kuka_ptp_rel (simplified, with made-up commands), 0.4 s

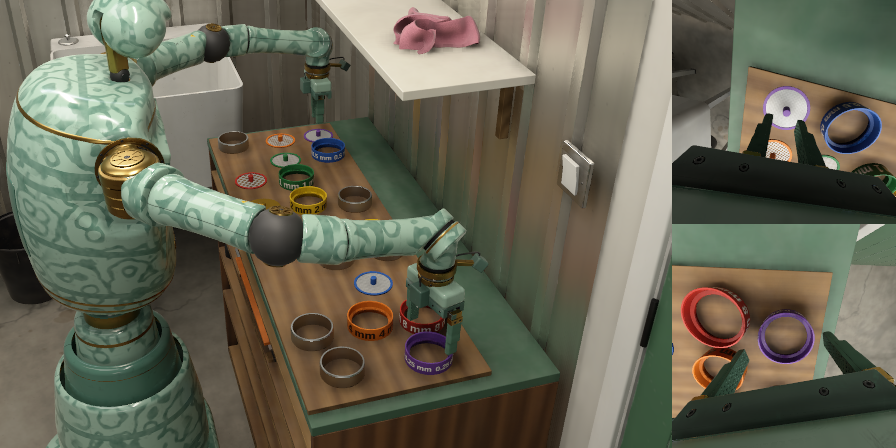R joints 104 54 -108 64 126 -93 21, 574 -468 78, -1 -1 -100, 27 -96 1, 104. L joints 99 43 -102 42 128 -96 28, 614 474 73, -1 0 -100, 2 -100 0, 31. Torso joints 266. Base. Camera 76 -1545 1076, 23 80 -55, 96 -28 0

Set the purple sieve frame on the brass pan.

R: PTP_REL {A1 -3.03, A2 -0.15, A3 0.41, A4 -0.75, A5 -1.79, A6 3.28, A7 -1.75}
